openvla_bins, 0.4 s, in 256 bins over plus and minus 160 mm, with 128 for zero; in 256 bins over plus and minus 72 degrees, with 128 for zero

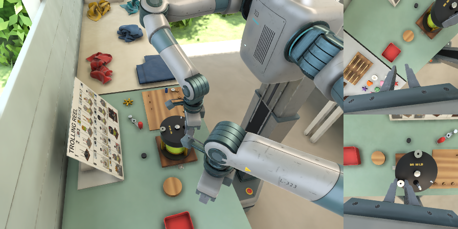R 68 85 869, -3 67 74, -7 -74 66, 24. L 101 230 618, -3 67 74, 44 -66 61, 31. Base. Camera 874, 3 -67 -74

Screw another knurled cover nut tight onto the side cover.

128 128 128 127 144 146 0 128 128 128 128 128 128 61 128 128 128
